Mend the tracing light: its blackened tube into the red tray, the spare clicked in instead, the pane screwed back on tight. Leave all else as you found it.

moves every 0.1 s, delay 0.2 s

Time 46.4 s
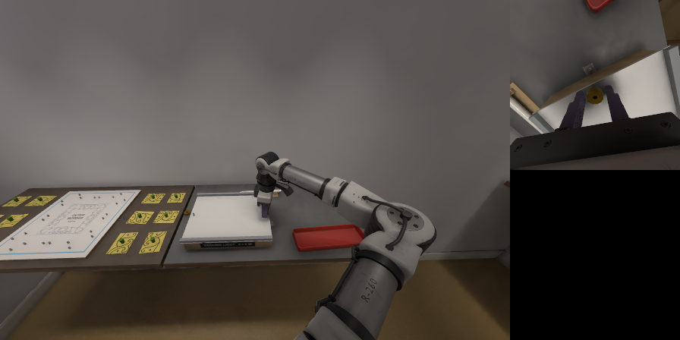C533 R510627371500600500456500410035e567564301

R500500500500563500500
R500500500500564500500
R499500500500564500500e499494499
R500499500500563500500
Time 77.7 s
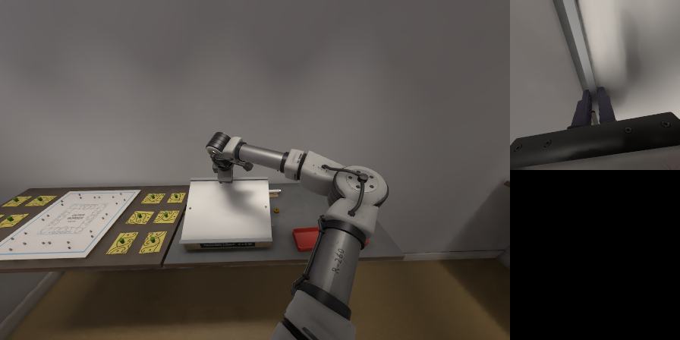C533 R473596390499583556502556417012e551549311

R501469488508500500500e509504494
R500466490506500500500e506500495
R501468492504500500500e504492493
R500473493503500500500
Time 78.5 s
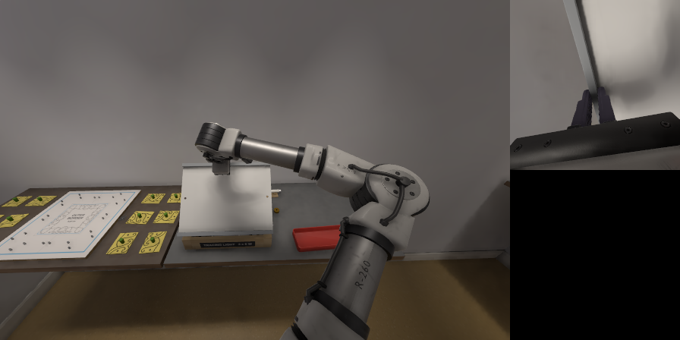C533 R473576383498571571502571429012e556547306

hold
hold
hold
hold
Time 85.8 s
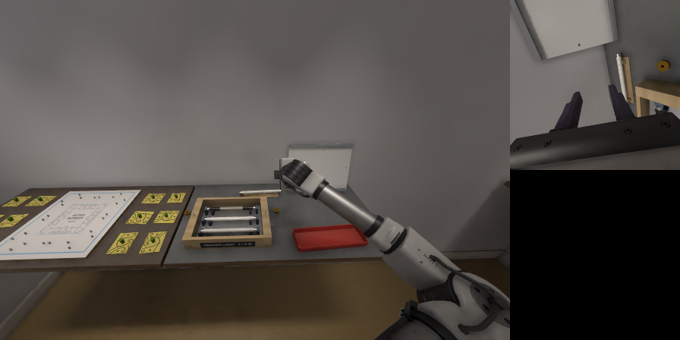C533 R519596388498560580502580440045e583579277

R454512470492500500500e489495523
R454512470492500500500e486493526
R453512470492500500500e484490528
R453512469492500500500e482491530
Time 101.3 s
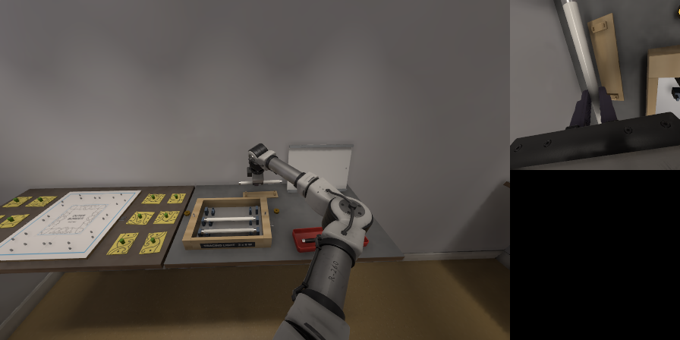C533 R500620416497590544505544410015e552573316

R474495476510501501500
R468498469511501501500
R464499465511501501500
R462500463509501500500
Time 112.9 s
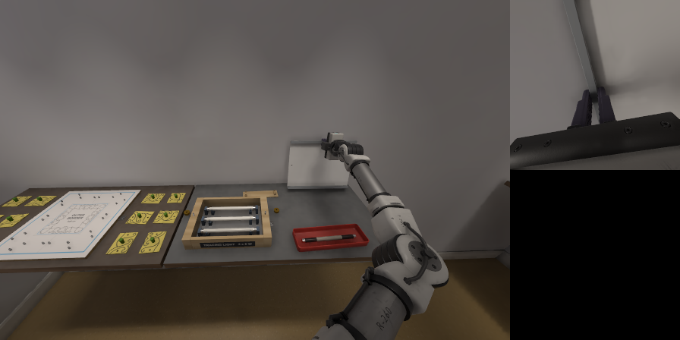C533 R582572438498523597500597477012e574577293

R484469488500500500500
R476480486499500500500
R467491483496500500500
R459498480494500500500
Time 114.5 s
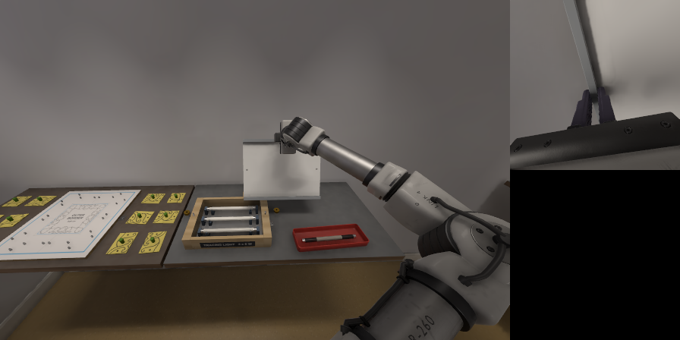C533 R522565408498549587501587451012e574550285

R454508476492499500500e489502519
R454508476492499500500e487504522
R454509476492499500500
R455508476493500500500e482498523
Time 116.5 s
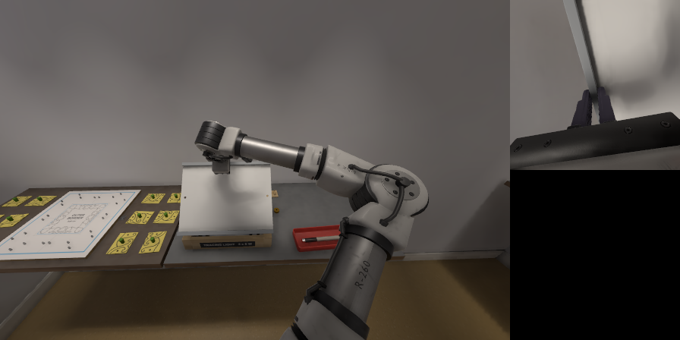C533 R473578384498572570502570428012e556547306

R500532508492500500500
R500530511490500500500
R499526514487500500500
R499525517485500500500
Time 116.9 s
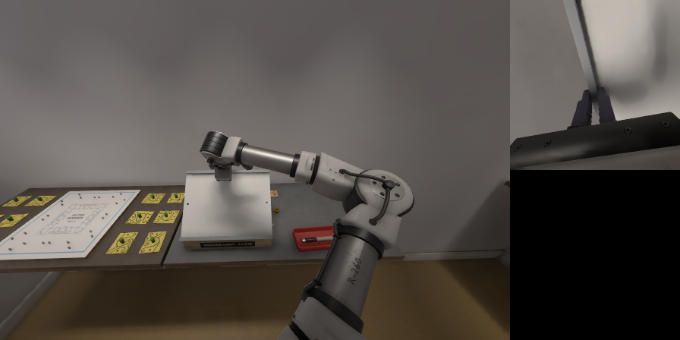C533 R473590387498578563502563422012e554553310

R499526517485500500500
R499527515485500500500
R499527514486500500500
R499527512486500500500
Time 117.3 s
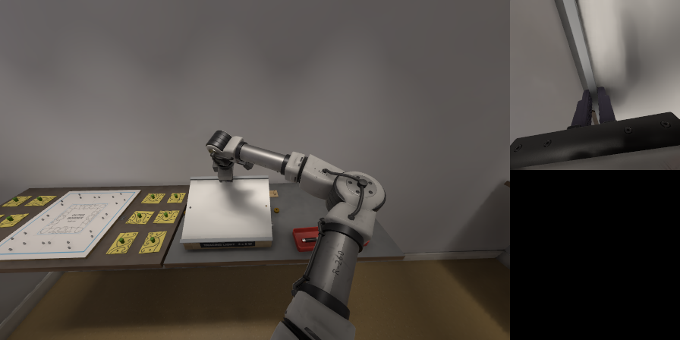C533 R473603395499591542502542409012e546558317

R499527510487500500500
R500523507489500500500
R500519505491500500500
R500515503493500501500
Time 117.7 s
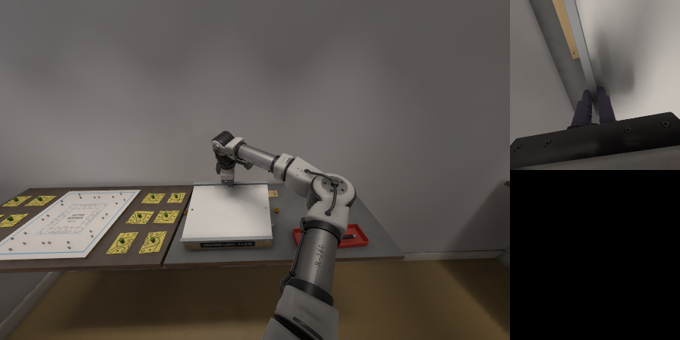C533 R473614399500597523503523403012e538563323

R499514502494500501500
R500514501494500501500
R500515501493500501500
R500517501493501501500
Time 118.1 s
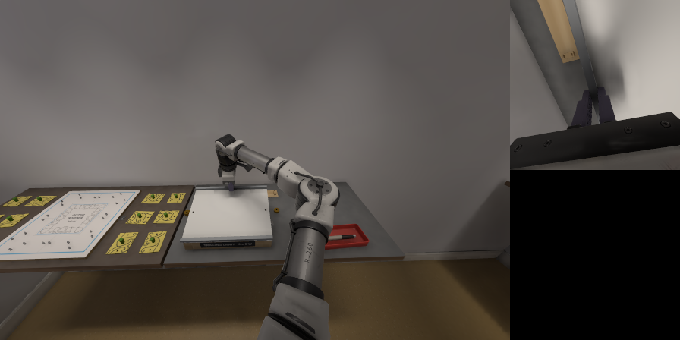C533 R473620400500599514503514401012e534567326

R500515501493500500500
R499510500495500499500
R500507500497500500500
R500504500
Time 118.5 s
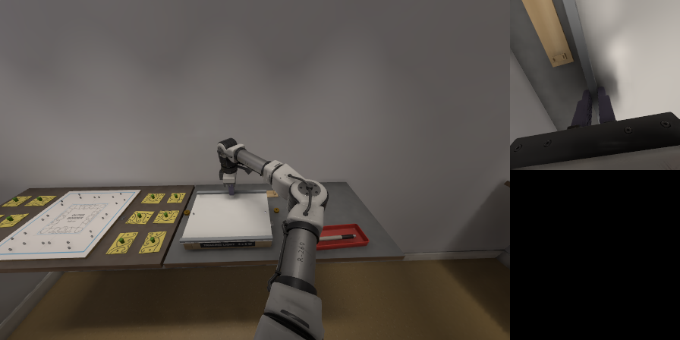C533 R473627400499600502503502400012e529571328

R500501500500500499500
R500500500
hold
R500501500499500499514
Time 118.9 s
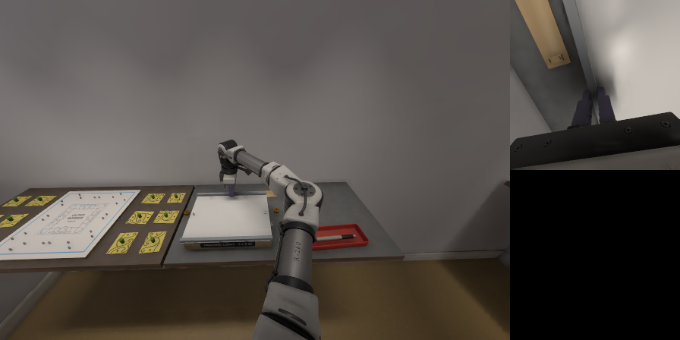C533 R473628400499600501503501400012e528571329

hold
hold
hold
hold
hold
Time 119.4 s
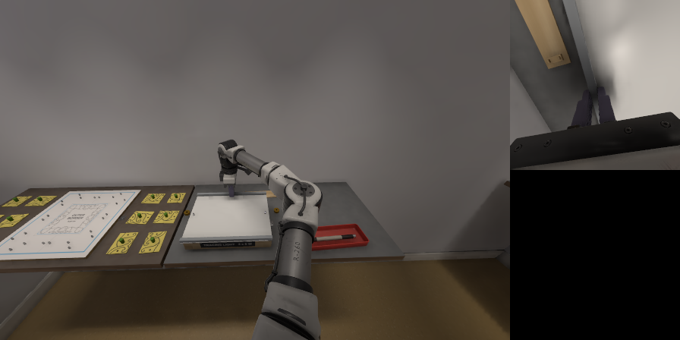C533 R473628400499600500503500400021e528571329

R500500500
R500494500500498500500
R500487500500496500500
R498476499500492500500
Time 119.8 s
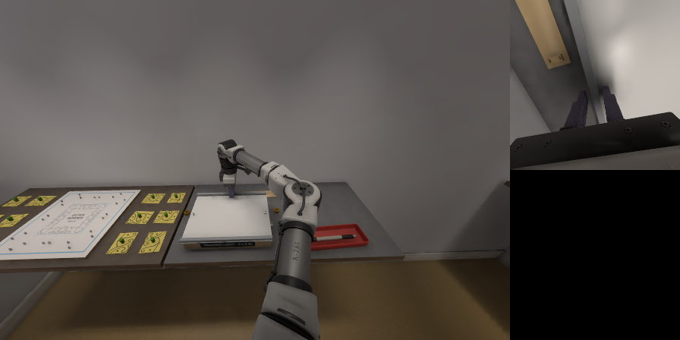C533 R473627400500600500504500400026e528571329

R493470498500488500500
R483473495501486500500
R473483492500485500514
R461493488500484500500
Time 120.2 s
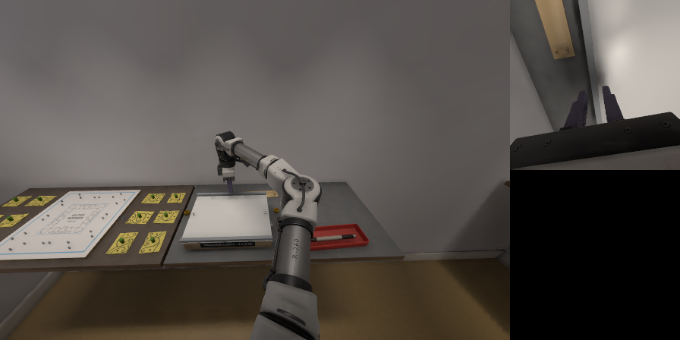C533 R468616399500600500521500402026e526566329

R451500485500483500500
R446503483500483500500
R445504483500482500500
R446503484500482500500
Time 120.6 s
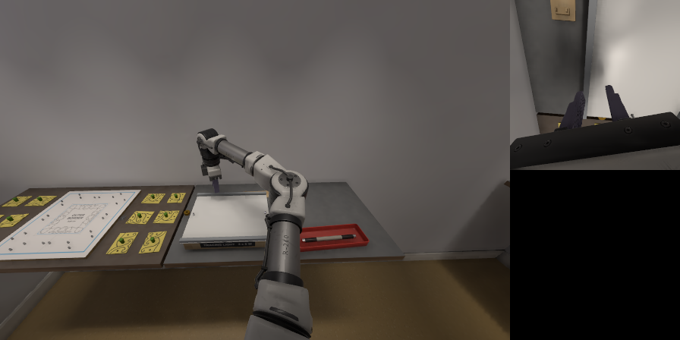C533 R448615393500600500544500410040e516565331

R449503485500483501500
R457503487500486501500
R466503489500489500500
R476502492500492500500
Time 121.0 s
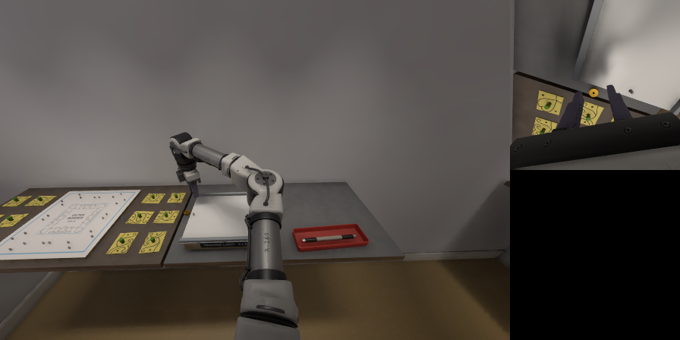C533 R430617387500600500562500421040e502566333

R484501495500495500500
R493500498
hold
hold
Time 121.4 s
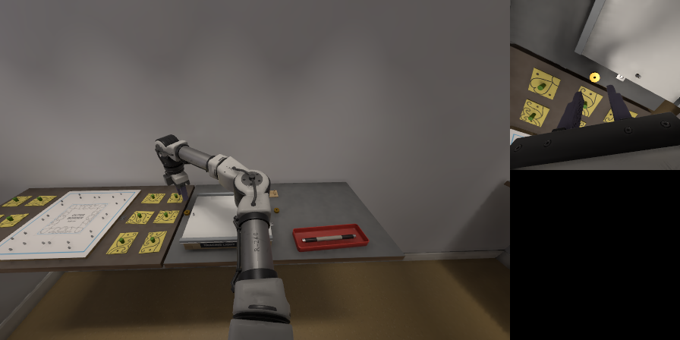C533 R423617385500600500568500427040e496566333

hold
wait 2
R500500501
hold
hold
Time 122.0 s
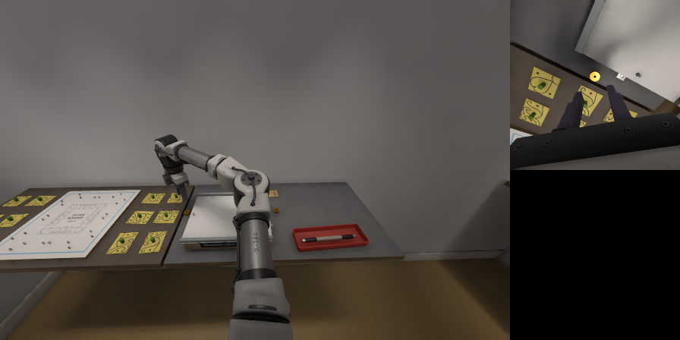C533 R423617385500600500568500426040e496566333

hold
R500505500
R500511500
R500521500
R500529500
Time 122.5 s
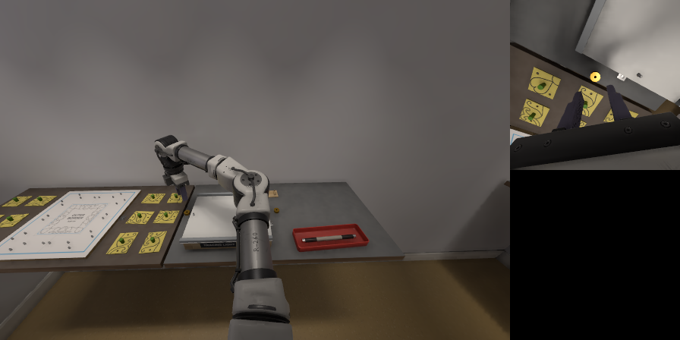C533 R423620385500600500568500426040e496567333

R500536499
R499538499
R499535500
R499528500
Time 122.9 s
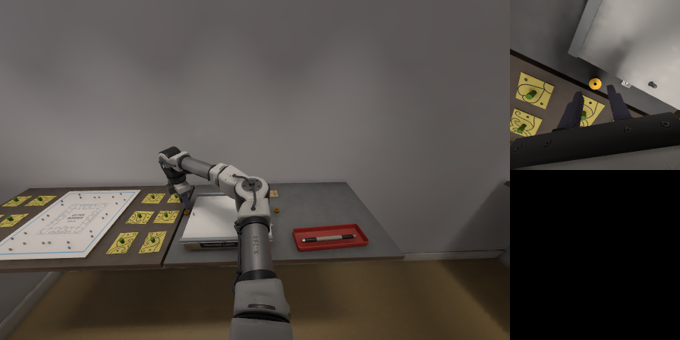C533 R423633385500600500568500426040e497574334

R500519500
R500513500500500500460
R500506500
hold
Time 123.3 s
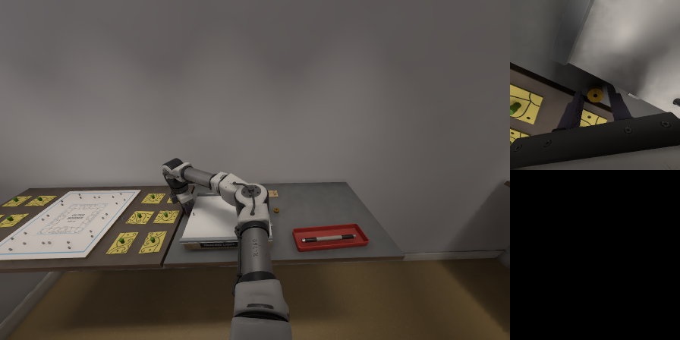C533 R423642385500600500568500426040e497578334

hold
hold
hold
R500499500
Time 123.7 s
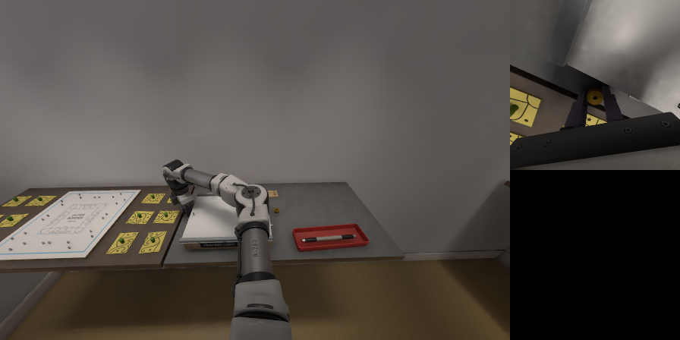C533 R423642385500600500568500426025e497579334

R500494500
R500487500
R500475500
R500466500
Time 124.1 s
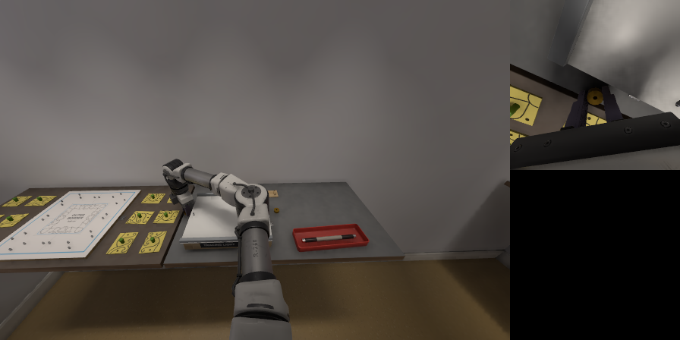C533 R423639385500600500568500426025e497577334

R501462499500498500500
R502464498500495500500e502486499
R505470495500486500500
R508478492500474500500
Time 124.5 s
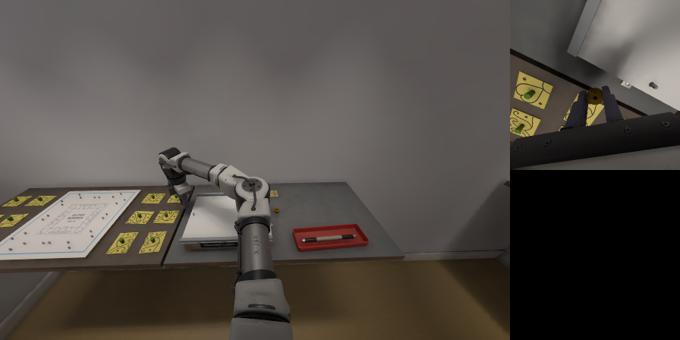C533 R423624384500600500571500430025e497571334

R512486487500461500500
R516492484500452500500
R517497482500447500500
R517499482500446500500
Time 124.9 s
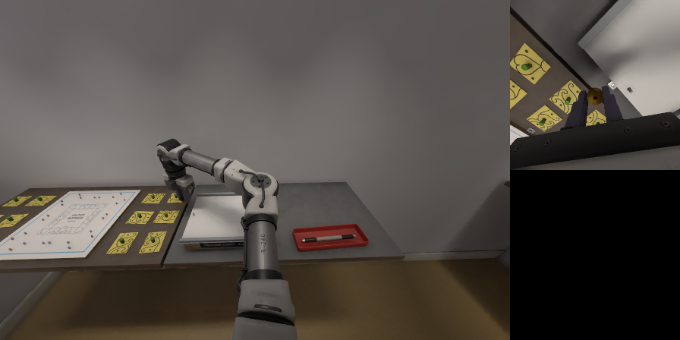C533 R428619380500600501596500471025e504568333

R516500482500447500500
R516500484500450500500
R514503486499458500500
R511507489499467499500
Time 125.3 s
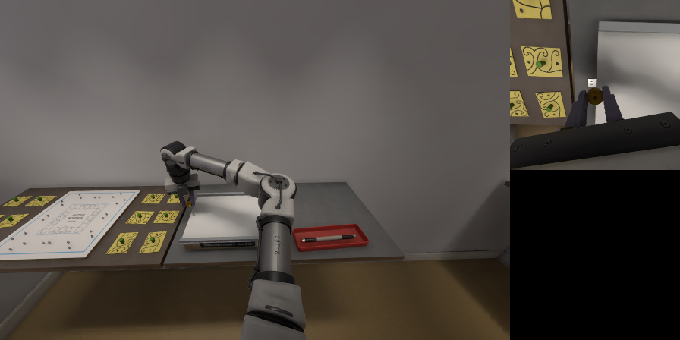C533 R434619372499600501590500544025e515569332

R506510493500479499500
R503510496500489500500
R501506499
hold
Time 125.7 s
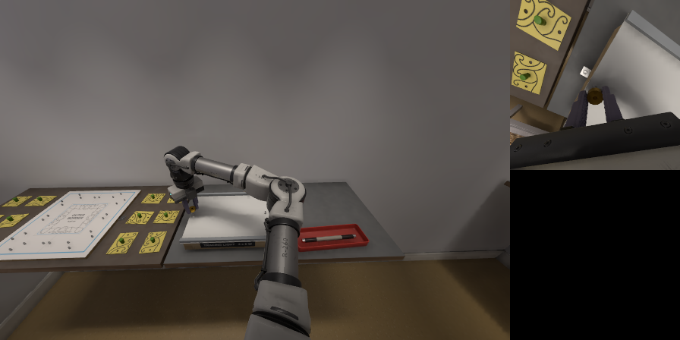C533 R437622369500600500570500571025e519571331

hold
R500500500
hold
R499502501
R498503501
R498504501
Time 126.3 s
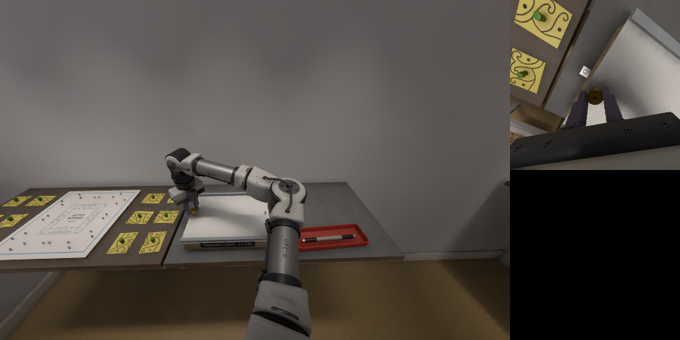C533 R437623369500600500570500572025e519571331

R500504501
R501503500
R502502499
R502502498
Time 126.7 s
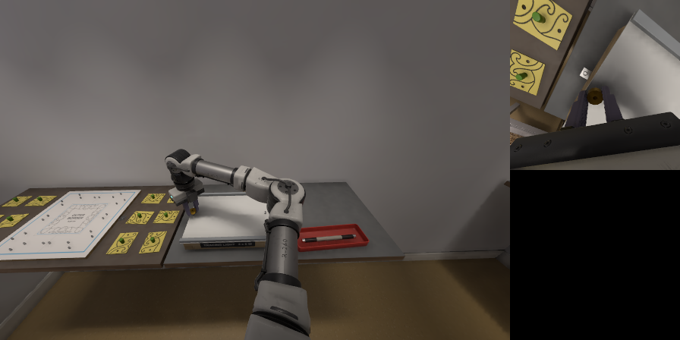C533 R437624370499600500570500572025e518572332

R500502498
R498501499
R498502500
R500504501
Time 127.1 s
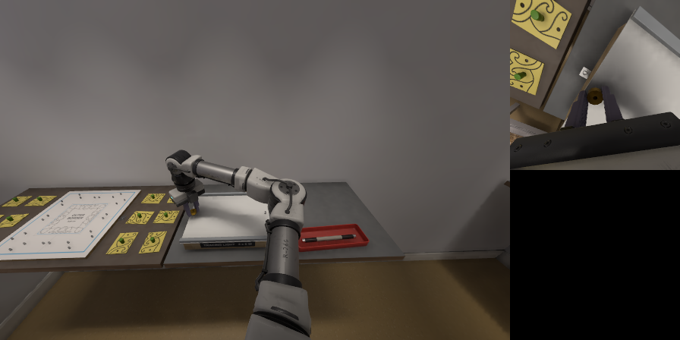C533 R437625369500600500570500572025e519572331

R500506501
R501505500
hold
hold
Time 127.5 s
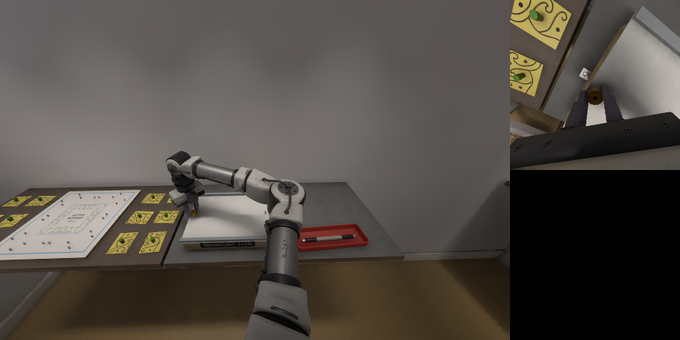C533 R437626369500600500570500572024e519573332

R500503500500525500500
R500503500500550500500
R500503500500562500500e500500500
R500503500499563500500
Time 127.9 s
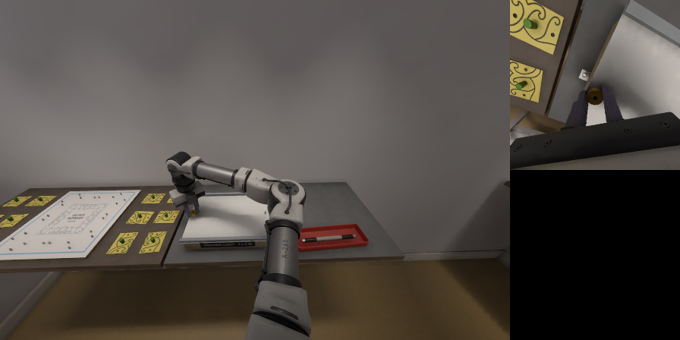C533 R437626369500600500589500545024e519572332

R500503500499564500500
R499503500500564500500
R499503500500564500500e500499500
R499503500500564500500
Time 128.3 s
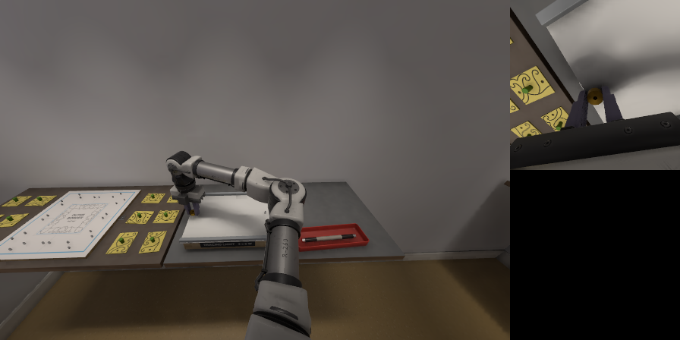C533 R437626369500600500591500459024e519571331

R498503500499564500500
R498503500499564500500
R498503500500564500500e500499500
R498503501500564500500
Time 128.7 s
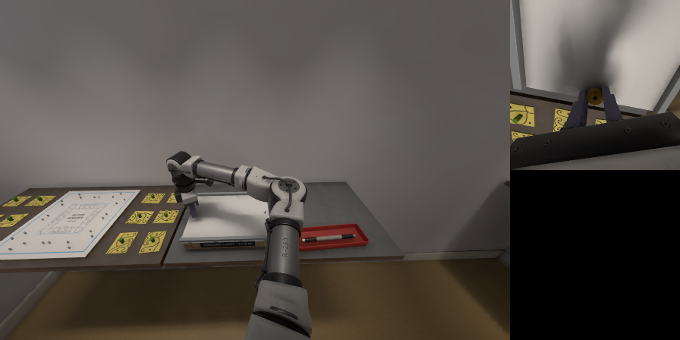C533 R437626369500600500525500403024e519570331

R498503501500564500500
R498503501500564500500
R499503501500564500500
R499503501500564500500
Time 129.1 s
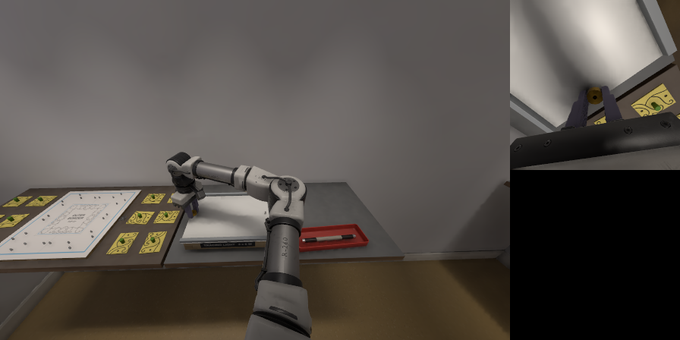C533 R437626369500600500431500427023e519569331

R499503501500564500500e499498500
R499503501500564500500
R499503501500564500500
R499503501500564500500
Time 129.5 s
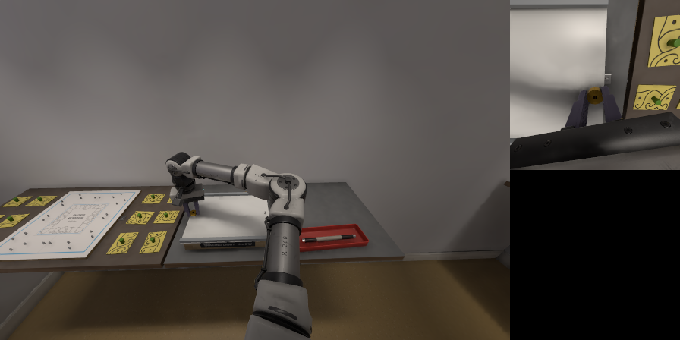C533 R437626369500600500400500508023e519567331

R499503501500564500500
R499503501500564500500e499498500
R499503501500564500500
R499503501500560500512
